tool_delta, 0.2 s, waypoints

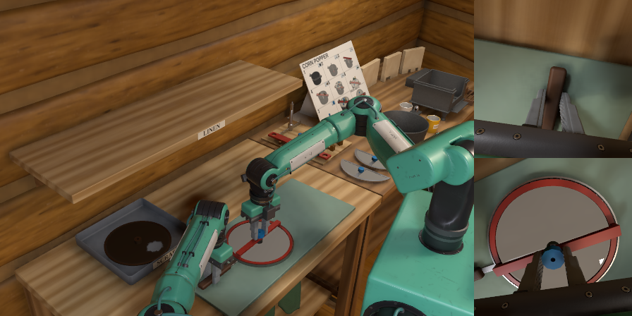R 79 958 1140, 0 100 0, 78 0 63, 29. L -55 981 986, -1 100 0, -76 0 66, 21. Base. Camera 1010, 1 52 85, 100 -1 0

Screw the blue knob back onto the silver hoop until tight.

R500499500500500561488 L500500501500499499491 B500500500
